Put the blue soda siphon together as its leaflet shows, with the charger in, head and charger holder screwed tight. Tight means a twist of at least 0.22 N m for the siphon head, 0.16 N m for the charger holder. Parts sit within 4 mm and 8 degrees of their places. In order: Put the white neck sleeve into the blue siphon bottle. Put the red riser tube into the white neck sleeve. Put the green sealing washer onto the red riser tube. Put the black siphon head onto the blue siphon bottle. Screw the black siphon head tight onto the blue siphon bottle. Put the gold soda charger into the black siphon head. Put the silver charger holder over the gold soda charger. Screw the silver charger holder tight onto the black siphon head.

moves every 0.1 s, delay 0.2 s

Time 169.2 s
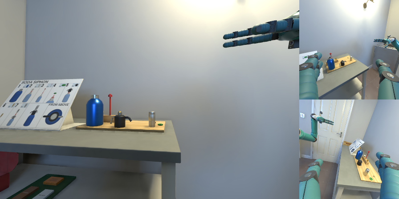C499 R557461317403507524521467592126t500425646i512574647m488574647e630512255 L414440281563506577577511437126t500575645i512426647m488426647e369511233 E495499

hold
R500497500 L500497499
R500489499e496494504 L500489498501500500500e500490499
R500479498501500500500e493488505 L500480498e501481498
R500473498e494480505 L500474498e501475498
R500473499e495478504 L500474499500500500500e500474497
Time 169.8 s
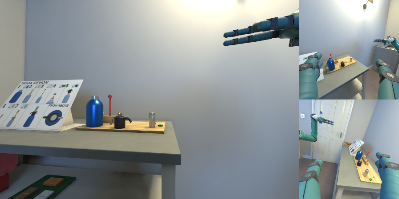C499 R558460317403507524521467592126t500425646i512574647m488574647e630512255 L414439280563506577577512437126t500575645i512426647m488426647e369510233 E495499

R500476500e496479502 L500476500e501476496
R500479500e495480500 L500479500e502479495
R500485501e494483497 L500484501e504484494
R499494503499500500500e494489495 L500493503499500500500e506491493
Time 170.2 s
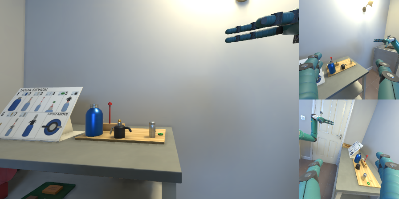C499 R553455318403507524520466592126t500425646i512574647m488574647e624511259 L410435280562505578577512437126t500575645i512426647m488426647e365507232 E495499

R499502503e496496497 L500501504
Re499501499
hold
hold
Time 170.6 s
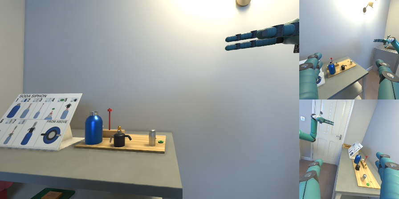C499 R554459318403507524520467592126t500425646i512574647m488574647e622513258 L411439281563506578577512437126t500575645i512426647m488426647e368510229 E495499

hold
B502501499
B510504494
B522508486
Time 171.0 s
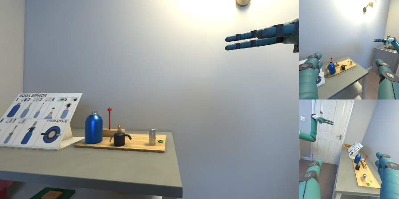C499 R554459319403507524520467592126t500425646i512574647m488574647e623513258 L411438281563506578577512437126t500575645i512426647m488426647e368509230 E495499

L498501504 B534512478
B544516472
B552519468
B557520465
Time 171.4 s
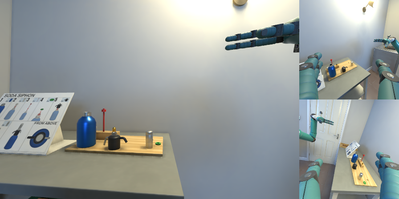C499 R555461320404507525522467592126t500425646i512574647m488574647e622515257 L411441285564506577576512436126t500575645i512426647m488426647e368512230 E495499

B559521463
B559521463
B556520464
B551518468
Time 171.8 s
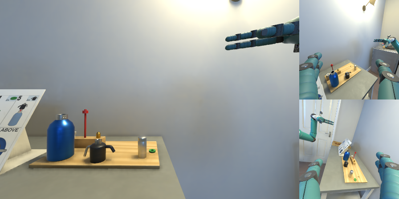C499 R555465322403507524521467592126t500425646i512574647m488574647e624518260 L412444286563506577577512437126t500575645i512426647m488426647e370515230 E495499

B543515472
B533512479
B522508486
B510504494
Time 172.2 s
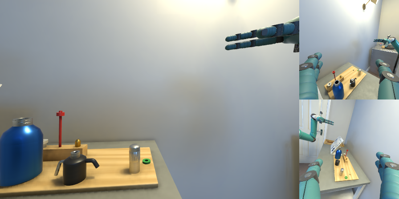C499 R557459323403507525521467592126t500425646i512574647m488574647e626513260 L414439287563506577576511436126t500575645i512426647m488426647e371509232 E495499

hold
hold
hold
hold
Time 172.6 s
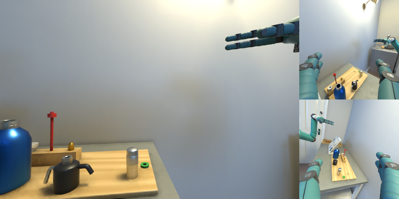C498 R553463323403507524520467592126t500425646i512574647m488574647e621517262 L410442286563506578577512437126t500575645i512426647m488426647e367513234 E495499

hold
hold
hold
E506502
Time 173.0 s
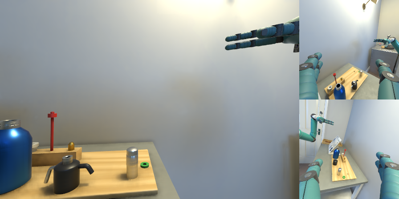C499 R559462318403507525521467592126t500425646i512574647m488574647e627516257 L415442283563506577576512436126t500575645i512426647m488426647e372513231 E495499

E527509
E557520
E584530
E594533
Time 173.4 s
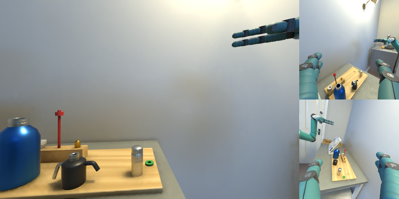C499 R558462317404507527523467591126t500425646i512574647m488574647e625516254 L414442285565506575575512434126t500575645i512426647m488426647e369513235 E499500

E582529
E552518
hold
hold
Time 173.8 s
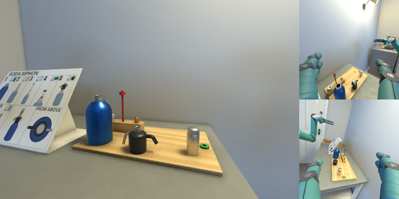C506 R587460290420507559554467577126t500425646i512574647m488574647e626513207 L440439311588506547547512412126t500575645i512426647m488426647e381510280 E520507

hold
hold
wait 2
L502503502499500501500t500495500i500505500m500505500
L505507504498499502500t500488500i500512500m500512500
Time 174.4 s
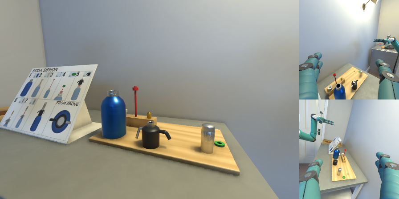C509 R593455285424507565559467573126t500425646i512574647m488574647e627509200 L448434316591506541541512409126t500575645i512426647m488426647e387505289 E523508

L509512508497499505500t500488500i500512500m500512500
L513518512495499507500t500490500i500511500m500511500
L517523517493498508500t500493500i500511500m500511500
L519527519492497510500t500494500i500511500m500511500
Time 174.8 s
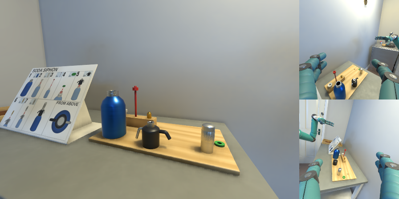C509 R593455285424507565559467573126t500425646i512574647m488574647e627509200 L451438318590512542541511409109t500564646i512438647m488438647e386505289 E523508

L520529521492496511500t500495500i500511500m500511500
L519530521492496511500t500494500i500511500m500511500
L519531522492496511500t500493500i500511500m500511500
L518530523492496511500t500492500i500511500m500511500
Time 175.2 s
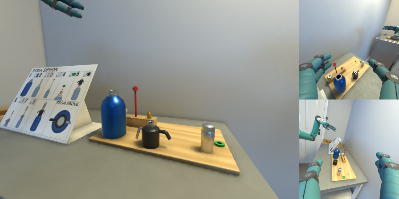C509 R593455285424507565559467573126t500425646i512574647m488574647e627509200 L459450327585530543544506410089t500556646i512450647m488450647e384502288 E523508

L517530523492495511500t500491500i500512500m500512500
L516530524493495511500t500491500i500510500m500510500
L514529524493495511500t500491500i500505500m500505500
L513530525493495511500t500492500i500504500m500504500
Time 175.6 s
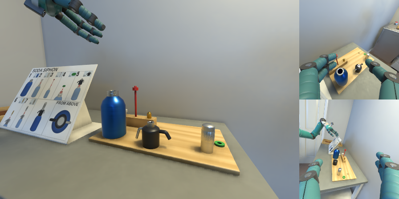C509 R593455285424507565559467573126t500425646i512574647m488574647e627509200 L466463336577547543548502412070t500549646i512461647m488461647e382496289 E523508

L512530526493494511500t500489500
L510530526493494511500t500494499i500508499m500508499
L506530527494494511500i500501500m500501500e512485516
L504530528494494511500t500498500e516491518
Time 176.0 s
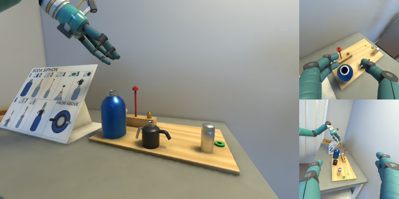C509 R593455285424507565559467573126t500425646i512574647m488574647e627509200 L472478349562566542555501417051t500536646i512468647m488468647e383486294 E523508

L502530529494493511500t500498500e518495518
L501529529495493511500e521500518
L500531527495493512500
L500532526495493512500
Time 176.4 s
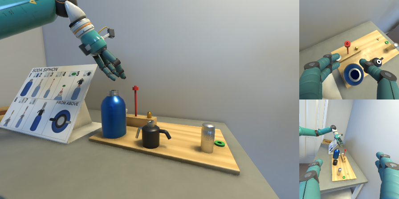C509 R593454285424507565559467573126t500425646i512574647m488574647e627508200 L473491361546579540563503422047t500533646i512469647m488469647e389481301 E523508

L500533524496493511500
L500534521496493511500
L500532515497494510500
L500527509498495509500
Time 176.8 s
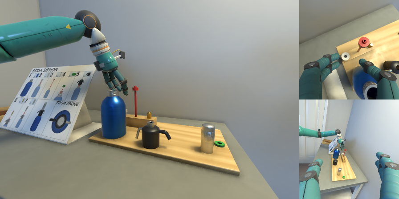C509 R593455285424507565559467573126t500425646i512574647m488574647e627509200 L472506372528588538569508428047t500533645i512469647m488469647e399483309 E523508

L501519504498496506500
L501512501499497503500
L500505500
L500502500500500501500
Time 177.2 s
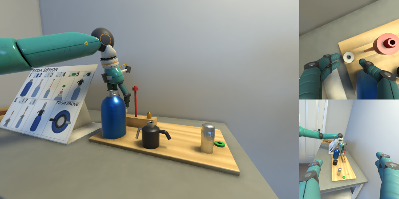C509 R593455285424507565559467573126t500425646i512574647m488574647e627509200 L472516376516592536573513433047t500533645i512469647m488469647e406486312 E523508

L500500500
hold
L500500500
L501503502
L502508503
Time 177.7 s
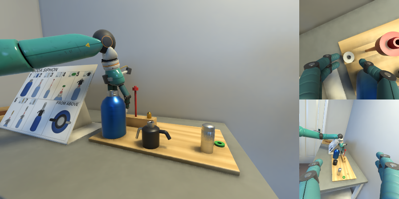C509 R593455285424507565559467573126t500425646i512574647m488574647e627509200 L472517376514592535573514433047t500533645i512469647m488469647e406486313 E523508

L503514505
L503516507t500496500i500505500m500505500
L502513506t500488500i500513500m500513500
L501509503t500488500
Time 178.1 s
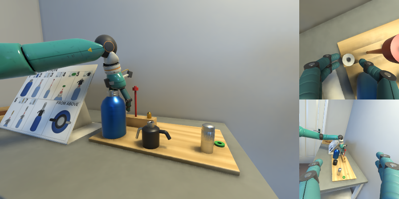C509 R593455285424507565559467573126t500425646i512574647m488574647e627509200 L473521378514592535573514433047t500533645i512469647m488469647e407488313 E523508

L501505501t500497499i500503499m500503499
Lt500489496i500509497m500509497
Lt500480492i500514495m500517494
Lt500473488i500520492m500523491
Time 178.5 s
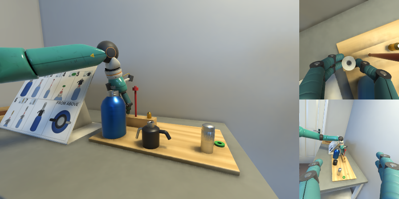C509 R593455285424507565559467573126t500425646i512574647m488574647e627509200 L473525379514592535573514433029t500524645i512479647m488477647e409490313 E523508

Lm500524491
Lt500479491i500513495m500521492
Lt500483494i500509498m500520494
Li500508498
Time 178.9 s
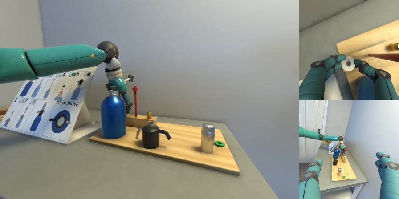C509 R593455285424507565559467573126t500425646i512574647m488574647e627509200 L474525379514592536573514433021t500520644i512485644m488478646e409490313 E523508

L500499500m500520493
L500495500
L500489500t500484494i500507498m500519494
L500479500i500506498m500518494
L500470499t500485494m500517494
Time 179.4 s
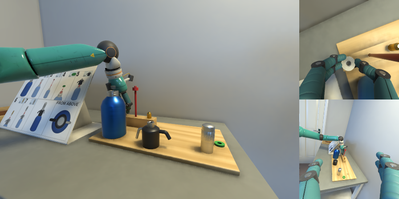C509 R593455285424507565559467573126t500425646i512574647m488574647e627509200 L474524379514592536573514433022t500521645i512485645m488478647e409489313 E523508

L499464497t500486495
L499461493i500505498
L499459487i500502500e501485503
L499457482t500487495
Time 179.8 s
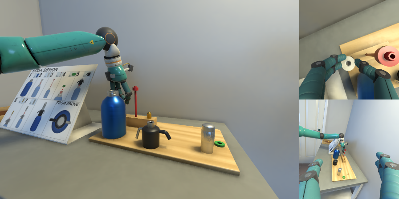C509 R593455285424507565559467573126t500425646i512574647m488574647e627509200 L473512379515592536573514433021t500520645i512487644m488478647e409484314 E523508

L498457478i500501500m500517494e495477500
L498458475t500486494i500503499m500518493e488466496
L497463471e487464494
L497468468t500484494i500504499m500520493e485467491
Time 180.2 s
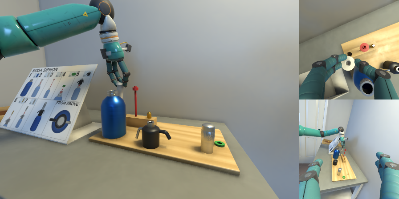C509 R593455285424507565559467573126t500425646i512574647m488574647e627509200 L473494371515592536573514433021t500520645i512487645m488478647e408475315 E523508

L498481467499500499500t500483493i500505498m500522492e485478490
L498494470t500482493i500506498
L498505480t500481493m500523492
L499509492
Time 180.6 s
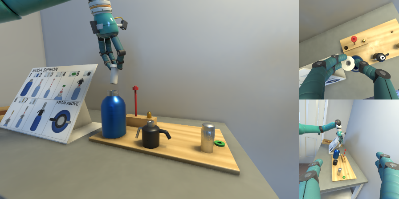C509 R593455285424507565559467573126t500425646i512574647m488574647e627509200 L472481359514592536573515433021t500520644i512487645m488477647e402462311 E523508

L500507498t500482493
hold
Lt500484494i500505498m500520493
Lt500485494i500504498
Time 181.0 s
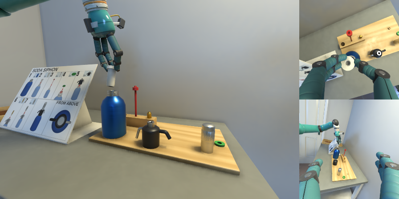C509 R593455285424507565559467573126t500425646i512574647m488574647e627509200 L471483352515592535573514433020t500519644i512487645m488477647e399462309 E523508

L500500500501500500500t500486495i500504499
L500500500503500499500i500503499
L499500499505500498500
L498501499509500496500t500486495
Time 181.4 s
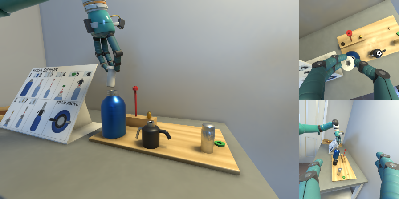C509 R593455285424507565559467573126t500425646i512574647m488574647e627509200 L471483352515592536573514433020t500520645i512487645m488477647e399462309 E523508

L499501498512500495500t500487495
L499501497511500496500
L500500498508500497500
hold
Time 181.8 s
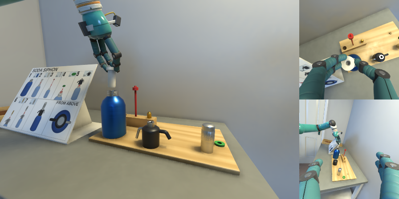C509 R593455285424507565559467573126t500425646i512574647m488574647e627509200 L471483352520585549574520436021t500520645i512487645m488477647e393461305 E523508

L500500500i500502499m500519493
hold
hold
L500504500m500520493
L500507499
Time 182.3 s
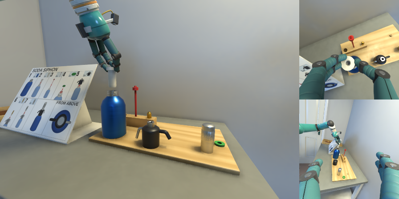C509 R593455285424507565559467573126t500425646i512574647m488574647e627509200 L471483351521582553575521437021t500520645i512487645m488477647e390461302 E523508

L500509499
L500511500
L500514500
L500516500
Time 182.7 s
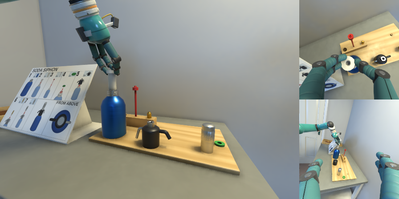C509 R593455285424507565559467573126t500425646i512574647m488574647e627509200 L471487351521582553575521437021t500520645i512487645m488477647e390461302 E523508

L499519500
L499520500
L500516500
L500511500
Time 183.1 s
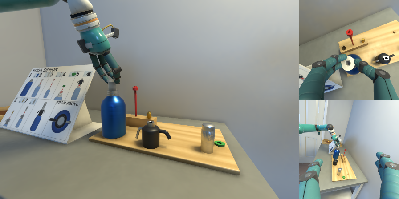C509 R593455285424507565559467573126t500425646i512574647m488574647e627509200 L471494351521582553575521437021t500520645i512487645m488477647e388463301 E523508

L500507500
L500506499
hold
L500501500
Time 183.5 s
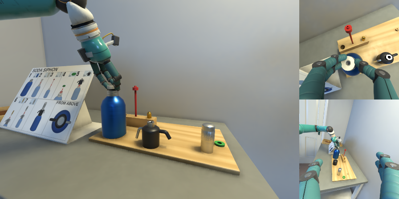C509 R593455285424507565559467573126t500425646i512574647m488574647e627509200 L471498351521582553575521437021t500520645i512487645m488477647e388465300 E523508

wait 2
Lt500493498i500501500m500511497
L500501500t500499500i500500501m500501500
Lt500502500i500498500m500499500
Lt500503500i500497500m500497500
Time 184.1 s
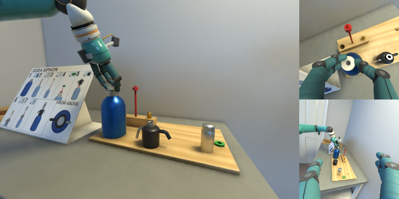C509 R593455285424507565559467573126t500425646i512574647m488574647e627509200 L471499351521582553575521437021t500520645i512487645m488477647e388465300 E523508

Lt500504500i500495500m500497500
L500501501t500508500i500488501m500493500
Lt500511500i500486501m500494499
Lt500508500m500496499
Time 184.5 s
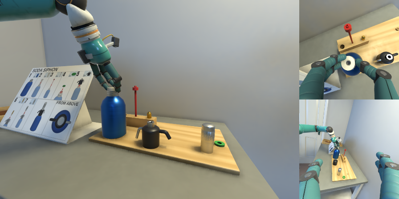C509 R593455285424507565559467573126t500425646i512574647m488574647e627509200 L471499351521582553575521437027t500523645i512484645m488474647e388465300 E523508

Lt500503500i500493500
L500498499i500496500
L499493498
L500487499501501499500t500496500i500503500m500505500
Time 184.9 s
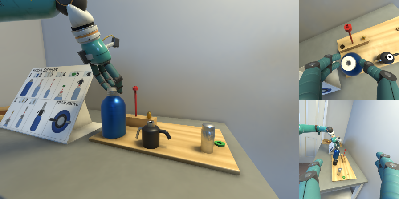C509 R593455285424507565559467573126t500425646i512574647m488574647e627509200 L471500351521582553575521437045t500532645i512472646m488469647e388465300 E523508

L505483504503503499500t500497500i500502500m500502500
L512483513504504498500t500488497i500509498m500509498
L520488525505505498500t500498500i500501500m500501500
L524495531505506498500t500489497i500508499m500509498
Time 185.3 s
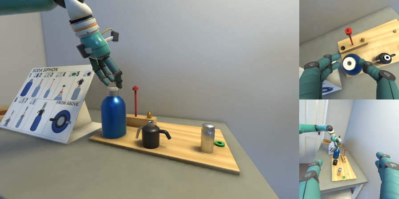C509 R593455285424507565559467573126t500425646i512574647m488574647e627509200 L472495352523581554574522436041t500530645i512471646m488471646e388464300 E523508

L523501530505505498500t500504502i500498502m500499501
L518505524505504498500
L511507516504503499500t500506502i500497501
L505506508
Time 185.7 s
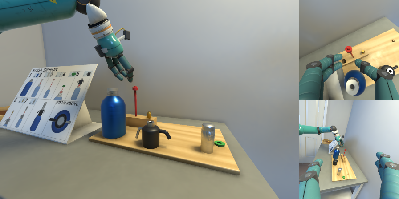C509 R593455285424507565559467573126t500425646i512574647m488574647e627509200 L481492363530576557569524432028t500522644i512477645m488477645e396470307 E523508

hold
hold
L500500500
hold
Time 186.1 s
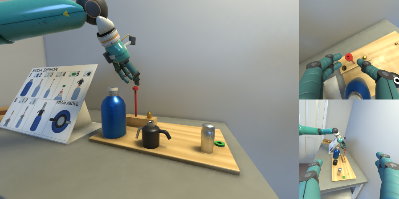C509 R593455285424507565559467573126t500425646i512574647m488574647e627509200 L484494368532574559568526431036t500527646i512474647m488474646e398472309 E523508

L501502501
L502505504
L504509507
L506513510
L506514511t500492500i500507500m500507500
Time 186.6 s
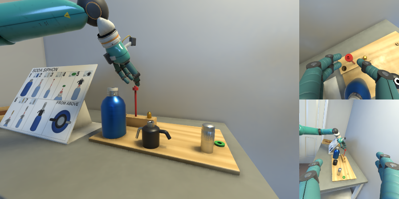C509 R593455285424507565559467573126t500425646i512574647m488574647e627509200 L485495369532574559568526431036t500528646i512474647m488474646e399473310 E523508

L504510508t500488500i500512500m500512500
L502506504t500488500i500512500m500512500
L501503502501500500500t500495498i500504499m500504499
Lt500489495i500507497m500508497
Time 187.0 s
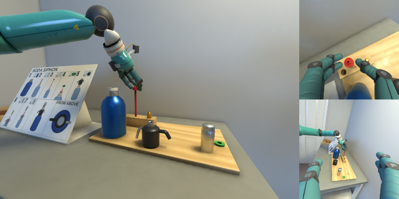C509 R593455285424507565559467573126t500425646i512574647m488574647e627509200 L487500373532574559568526431026t500522646i512479647m488479647e401476311 E523508

Lt500482491i500512494m500515493
Lt500481491i500513494m500518493
Li500510496m500520492
Lt500484493m500523491
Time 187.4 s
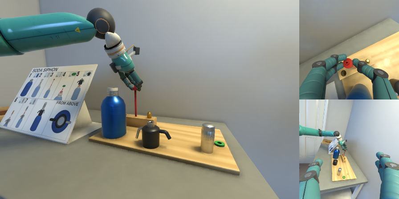C509 R593455285424507565559467573126t500425646i512574647m488574647e627509200 L487500374532574560568527431015t500516644i512486645m488481647e401477311 E523508

Li500502500
hold
L500497500t500484493m500524491
L500492500
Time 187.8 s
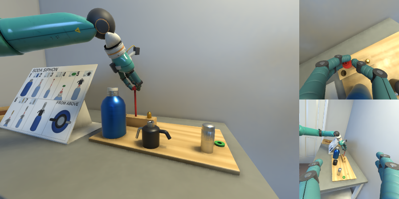C509 R593455285424507565559467573126t500425646i512574647m488574647e627509200 L487500373532574560568527431008t500513643i512496641m488480647e401477311 E523508

L500484500
L500475500
L499467499500499500500
L497462496499497500500
